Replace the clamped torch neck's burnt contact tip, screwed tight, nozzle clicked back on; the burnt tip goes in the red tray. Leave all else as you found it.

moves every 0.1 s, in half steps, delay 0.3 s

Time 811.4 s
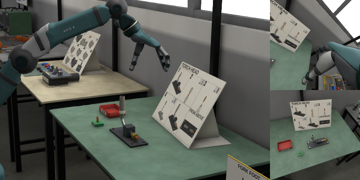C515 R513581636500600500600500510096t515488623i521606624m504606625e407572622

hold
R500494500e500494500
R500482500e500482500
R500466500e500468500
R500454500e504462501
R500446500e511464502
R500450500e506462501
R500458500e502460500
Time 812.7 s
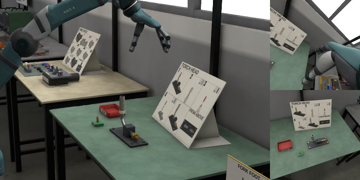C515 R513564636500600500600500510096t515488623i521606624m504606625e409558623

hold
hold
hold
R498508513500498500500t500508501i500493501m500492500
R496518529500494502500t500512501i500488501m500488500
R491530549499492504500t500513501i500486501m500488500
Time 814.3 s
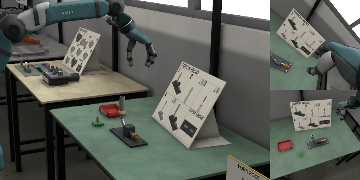C515 R505585667494600498595506530045t516518624i521577625m504579625e398547630

R468560584502486498500
R466560582504486497500
R465558579503486495500
R467554570503486495500
R469548559502488498500
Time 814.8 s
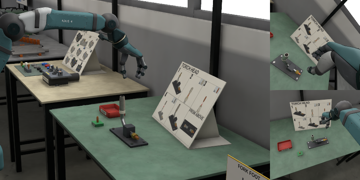C515 R497602689496600498590505544042t515519624i521576625m504576625e395547636

R475542546502492498500
R482536534502494498500
R488526521
R492518512502498500500
R495510505
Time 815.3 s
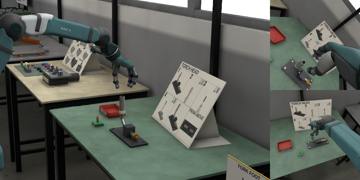C515 R490615705499600499584502554043t515518624i521576625m504576625e394548641

R498504500500500500500
R500500500
hold
R500502500i500499500
R500510500t501507500i500495500m500498500
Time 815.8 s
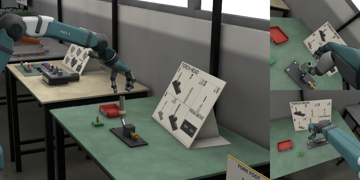C515 R488620709500600500583500556043t515518624i521576625m504576625e394548642

R502524500t500501500i500499500m500500501
R502540502t501509499i500494499m500496500
R502554502t500498500i500501500m500499500
R502552502i500502500
R500544500
R500532498
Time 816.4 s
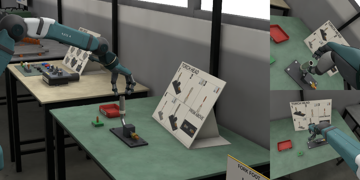C515 R488625709500600500583500556037t515522624i521572625m504575626e395549643

R500518500
R500508500
hold
hold
hold
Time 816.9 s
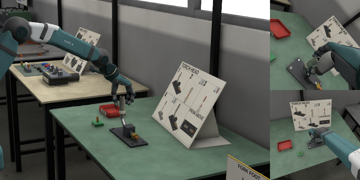C515 R488636709500600500583500556040t515520624i521574625m504575625e398551644

Rt500504500i500495500m500495500
hold
Ri500495500m500495500
Rt500503500i500495500m500495500
Rt500503500i500496500m500495500
Ri500495500m500495500
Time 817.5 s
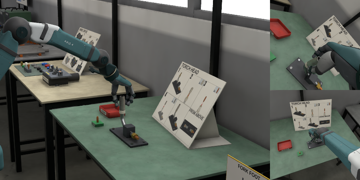C515 R488636709500600500583500556033t515522624i521571625m504571625e398551644

Rt500503500i500495500m500495500
Rt500503500i500495500m500495500
Rt500503500i500499500m500495500
Rt500499500i500499499m500499499
Rt500509498i500492498m500496498
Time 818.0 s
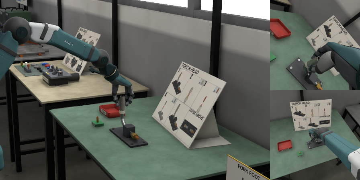C515 R488636709500600500583500556022t515527624i521563626m504563626e398551644

Rt501519494i499486495m500493496
Rt501519494
Rt502519494i499487495m500492497
R500500498i499487496
hold
Rt502520494m501492497
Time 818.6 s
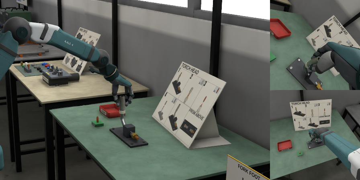C515 R488636710500600500583500556017t515529624i521561625m503561625e398551644

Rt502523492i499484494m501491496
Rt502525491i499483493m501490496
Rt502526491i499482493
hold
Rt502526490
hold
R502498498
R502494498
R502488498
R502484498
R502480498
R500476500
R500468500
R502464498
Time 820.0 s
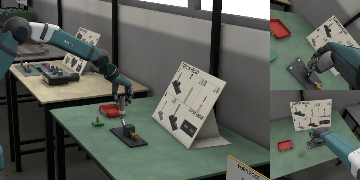C515 R488636709499600500583501556016t516530624i521561625m504561626e398551644

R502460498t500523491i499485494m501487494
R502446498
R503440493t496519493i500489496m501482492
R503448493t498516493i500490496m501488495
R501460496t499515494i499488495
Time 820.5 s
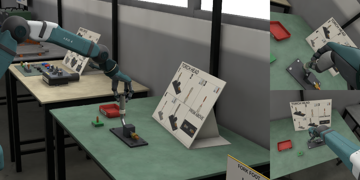C515 R488631710500600500583500556006t520537622i521553623m503562626e396550644

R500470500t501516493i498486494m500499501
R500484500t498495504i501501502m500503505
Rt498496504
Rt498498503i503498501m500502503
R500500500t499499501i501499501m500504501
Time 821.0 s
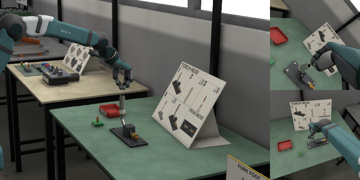C515 R488618709500600500583500556000t517544621i518553624m504548621e394548642

Rt500485500i500515500m500517500
Rt500480500i500523500m500519500
Ri500518499m500518500
hold
hold
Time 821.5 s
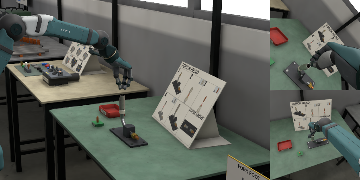C515 R488617709500600500583500556005t515536625i521556626m504557626e394548642

Ri500501500
hold
hold
R500508500
R500522500
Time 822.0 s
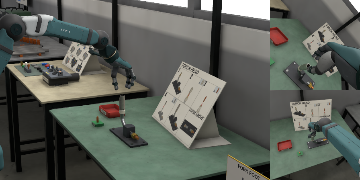C515 R488617709500600500583500556039t515520625i521574625m504575626e394548642

R500542500
R500558498
R500562498
R500554500
R500540500
R500526500
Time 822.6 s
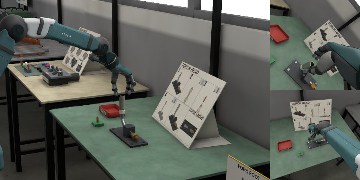C515 R488626709500600500583500556040t515520625i521574625m504575626e396549643

R500512498
R500506498
hold
R500500500
Rt500503500i500498500m500497500
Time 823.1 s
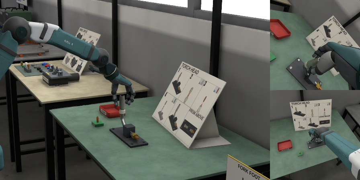C515 R488635709500600500583500556040t515519625i521574625m504575626e398551644

Rt500506500i500495500m500494500
Rt500506500
Rt500505500i500495500m500494500
Rt500505500i500495500m500494500
Rt500505500i500495500m500494500
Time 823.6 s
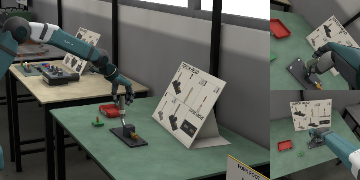C515 R488636709500600500583500556035t515522625i521572625m504572626e398551644

Rt500502500i500495500m500494500
Rt500499500i500495500m500494500
Ri500495500m500499499
Rt500509498i499496499m500497498
Rt502521494i499491497m500494497
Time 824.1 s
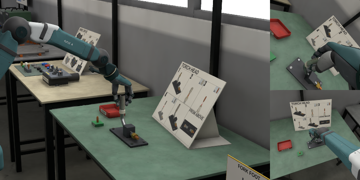C515 R488636709500600500583500556020t515528625i521564626m504563626e398551644

Rt502527490i499487494m500491496
Rt502521493i499488495m500492497
Rt501520494
Rm501491497
Rt501522492i500487495m501491496
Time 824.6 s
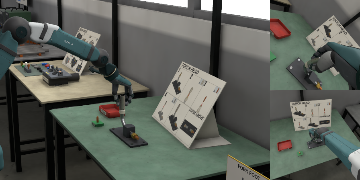C515 R488636709500600500583500556016t516530624i521561625m504562626e398551644

Rt501523492i500486495m501490496
Rt500520493i499489496m500491496
hold
Ri499489496
Rt501523492i499486495m501490496
Rt501526490i499484494m501489495
Rt501527489
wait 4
R502494500
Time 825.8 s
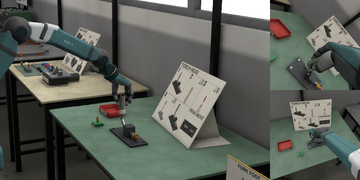C515 R488636709500600500583500556015t516531624i521561625m503562626e398551644

R502490500
R502486498
R502482498
R502478498
R502472498t499526490m502488495
R502468498
R502472500
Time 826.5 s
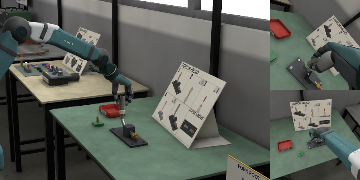C515 R488635709499600500583501556015t516531624i521561625m503562626e397551644

R502468500t500519493i500489496m500489495
R500460498
R500454500t502522492i499488495m500487494
R500456500t503525491i499486495
R500466500t503526490m501486494
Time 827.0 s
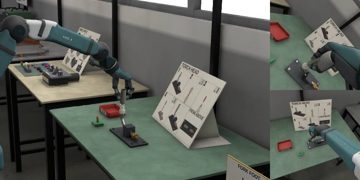C515 R488628709500600500583500556015t513531624i521560625m504563626e396550643

R500478500i499486495
R500490500
R500496500
hold
hold
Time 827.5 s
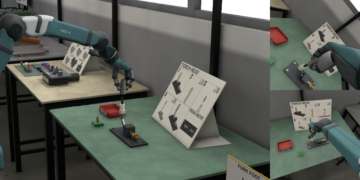C515 R488618709500600500583500556015t514531624i522559625m503563626e394548642

R490494500500498500500
R476492501500494498500t503524491i499488495m502487494
R456502503497490496500t503522492i499489496
R440522504495486497500
R431544504495484497500t503521493i499490496m500488495
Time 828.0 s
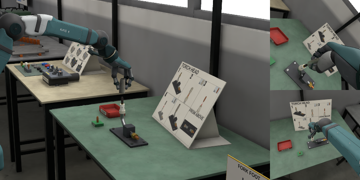C515 R487617709500600500582500557015t514531624i522559625m503563626e393548641

R430562506497484496500
R438576504497484496500t503520493
R448584504497486496500
R460586504498490498500i498491497
R470582504498494498500
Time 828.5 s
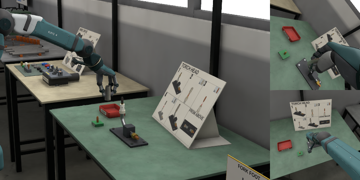C515 R470628710505600497574499567015t515531624i522560625m504563626e385544638

R480576502500496500500
R488568500500496500500
R492560502t501519494m501489495
R496552501
R498540500500500500500
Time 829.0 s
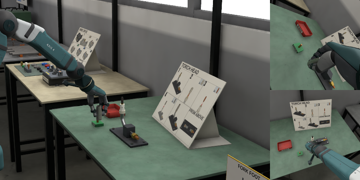C515 R462650710507600496569499572015t516531624i521560625m504562626e387545642

R500532500
R500524500
R500518500
hold
hold
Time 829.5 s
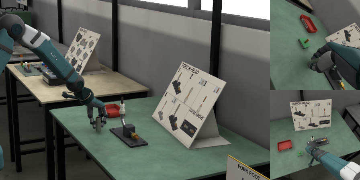C515 R461662711507600495568499573016t516531624i521560625m504562626e392549647

hold
Rt500515495i500492497m501492496
Rt500505499i500497499m500497499
Rt500499500i500501500m500501500
Rt500497500i499503500m500503500
Rt500495500i499505500m500505500
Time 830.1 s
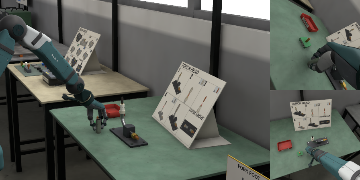C515 R461663711507600495568499573016t515531624i521560625m504562626e393550648

Rt500490500i500512500m500512499
Rt500492500m500509499
Rt500496500i501506500m501505499
Rm501500500
hold
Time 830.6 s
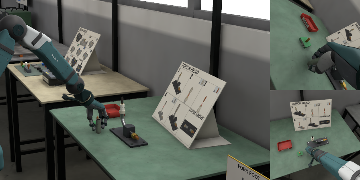C515 R461663711507600495568499573029t515524624i520567625m503569626e393550648

hold
R500490500
R500478500
R500462498
R500450498
R500452500
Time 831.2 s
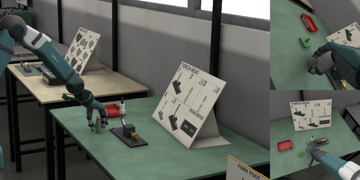C515 R461663711507600495568499573038t515520624i521573625m504574625e393550647

R500460500
R500472500
R500482500
R500490502
hold
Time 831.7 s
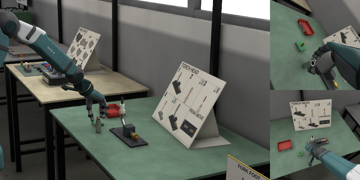C515 R461651711507600496568499573038t515520624i521573625m504574625e388546643

R500500500
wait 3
Rt500499500i500502501m500499500
Rt500493501i499510502m500491496
Rt500481501i497521501m500478480
Rt500473499i495526498m501473461
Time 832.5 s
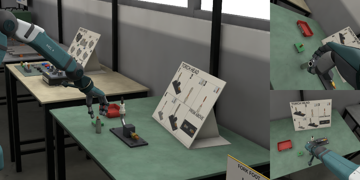C515 R461649711507600495568499573038t515520624i521573625m504573625e387545642

Rt500476498i495521497m502482457
hold
Rm500498491
Rm500500497
Rt500499500
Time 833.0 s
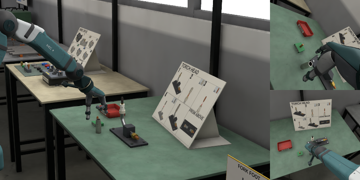C515 R461649711507600495568499573064t515494624i516602625m506544586e387545642

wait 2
R500486500t500511501i500484500
R502468500t500513501i500483499
R506444499500504502500t500513501i500486495
R512426498502510508500i501486483
R524410497503518514500i501489485
